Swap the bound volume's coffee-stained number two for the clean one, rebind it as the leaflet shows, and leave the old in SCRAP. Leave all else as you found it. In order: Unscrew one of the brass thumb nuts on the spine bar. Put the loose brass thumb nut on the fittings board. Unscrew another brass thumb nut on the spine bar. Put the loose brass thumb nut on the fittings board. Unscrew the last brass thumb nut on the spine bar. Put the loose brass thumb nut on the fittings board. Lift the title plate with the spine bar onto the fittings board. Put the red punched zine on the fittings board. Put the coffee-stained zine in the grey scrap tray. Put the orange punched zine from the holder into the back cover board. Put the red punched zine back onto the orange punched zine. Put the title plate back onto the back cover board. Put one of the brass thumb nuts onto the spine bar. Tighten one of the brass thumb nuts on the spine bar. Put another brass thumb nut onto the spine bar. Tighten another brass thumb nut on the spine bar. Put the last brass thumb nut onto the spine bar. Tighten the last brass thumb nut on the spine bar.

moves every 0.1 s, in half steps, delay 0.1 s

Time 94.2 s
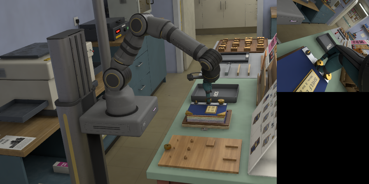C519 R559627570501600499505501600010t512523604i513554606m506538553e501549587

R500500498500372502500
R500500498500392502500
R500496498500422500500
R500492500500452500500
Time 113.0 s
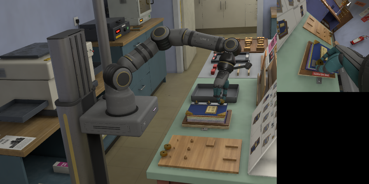C519 R571628566500600500436501423010t513523604i513554606m506537557e520572625

R500498500498352500500
R498498500498350500500
R498498500500350500500m500501498
R498500500500350500500
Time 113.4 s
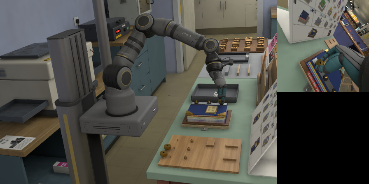C519 R571627566500600500511500401010t514523604i513554606m506537554e504557630

R498504502500352500500
R500502502500368498500
R500498500500388498500
R500496500500406498500t499511497
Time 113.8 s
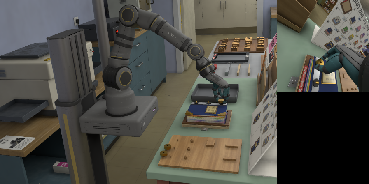C519 R571628566499600501577501436010t514524604i512555606m506538553e489543612

R498496500500414498500
R498496498500414498500
R500496498502410498500
R502496498502400498500e522510455
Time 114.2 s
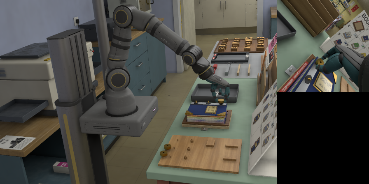C519 R571628566498600499598502478010t514524604i512555606m506538553e485541599

R502496500502384498500
R502496498504370496500
R502496498504358496500
R500496498504354498500
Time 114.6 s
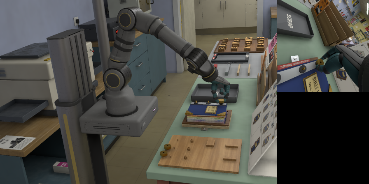C519 R571628566499600498592502539010t513524604i512555606m506538553e489543593

R500496498504352500500
R498498498504352500500
R498498498504352502500
R498498498504352502500
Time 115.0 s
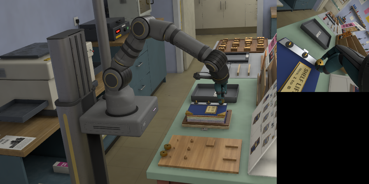C519 R571628566500600499537501593010t513523604i513554606m506538553e502552583

R498498498502352502500
R498498498502356502500
R498496498502372502500
R500496498502396502500
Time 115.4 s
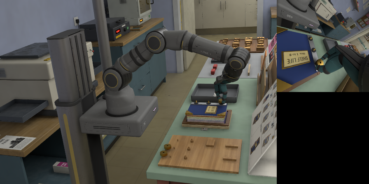C519 R571628566500600499460501591010t513523604i513554606m506538553e515565578

R500498498500432500500
R500498498500464500500
hold
hold
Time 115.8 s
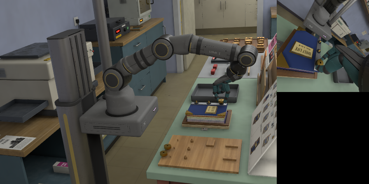C519 R571628566500600500429500570010t513523604i513554606m506538553e520572579

hold
R498498498500502500500t499512497
R498498498500516500500t499506499i501493498e498494504
R498498498500534500500t501500500i500501500
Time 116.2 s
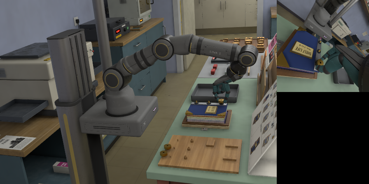C519 R571628566500600500428500570010t513523604i513554606m506538553e520572579

R500498498500558500500t501499500
R500498498500582500500t501498500i500502500
R500498498500606500500t501498500i500502500
R500498500500626500500t500497500i500503500
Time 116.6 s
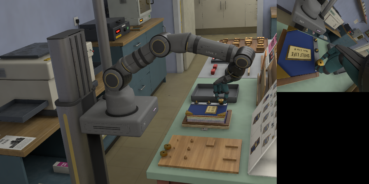C519 R571628566500600499454500589013t513521604i512557606m506538553e518569579

R498498500500638500500i500505500m500499504
R498498500500644498500i500504499m500500505
R498498498500646498500i500502499m500500505
R498498498500646498500m500500505
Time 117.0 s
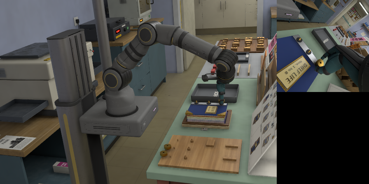C519 R571628566500600499525501597018t513519604i512561605m506537557e508557580

R498498498502644498500i500499500m500499504
R498498498500644498500m500499503
R498498498500644500500
R498498498500642500500
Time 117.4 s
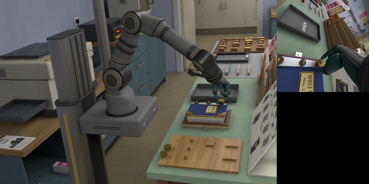C519 R571627566499600500586501551017t513519604i513561605m506536561e494546588

R498498498500624498500
R500498500498604498500
R502498500498586498500
R504498500498576498500
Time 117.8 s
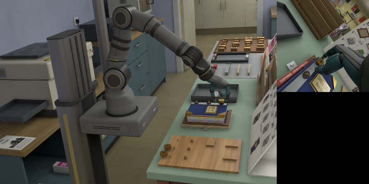C519 R570628566499600500599501487017t513519604i513560605m506536562e485541596

R504498500498574498500e504498538
R504498500500576498500
R504498500500576498500
R504498498498586498500
